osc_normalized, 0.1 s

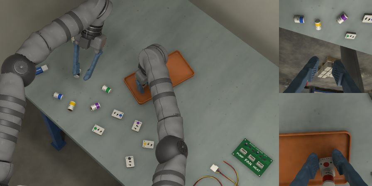R 680 28 860, 3 8 -100, -87 49 1, 27. L 562 226 1028, -59 1 -81, -10 -99 6, 27. Camera -64 -191 2473, 40 13 -91, 37 -93 3

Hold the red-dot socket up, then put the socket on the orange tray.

[0.000, 0.001, -0.006, 0.000, 0.000, 0.000, 1.00, 0.000, 0.000, 0.000, 0.000, 0.000, 0.000, 0.56]
